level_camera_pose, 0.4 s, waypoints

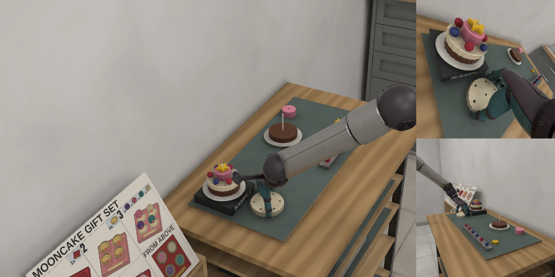R 73 1164 1332, 0 100 0, -11 0 99, 87, tips 15 -3 124, 21 99 125, 4 100 126, -13 96 122, -28 95 107. Camera 1191, -5 57 82, 100 8 0
R518791583500600500489500599087t500500500i500500500m500500500r500500500l500500500

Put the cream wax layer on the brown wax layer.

R519781585500600500489500599072t500525501i499486502m500493501r501496500
